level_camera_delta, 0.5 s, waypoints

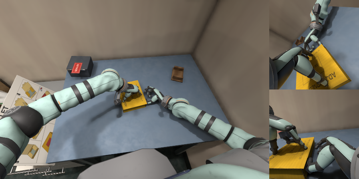R 68 593 364, -85 53 4, -3 -13 99, 22, tips 15 16 90, 14 64 91, 5 37 62. L 3 569 342, -2 100 0, -91 -2 -42, 59, tips 13 8 104, 12 -90 103, 5 -37 62. Base. Head -17 50. Camera 1390, 2 82 57, 100 -3 0

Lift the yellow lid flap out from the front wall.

R507498507500508500486t500502497i500500500m500500499 L499508497499501501496t501502499i505511504m500500500 B500500500 E501500
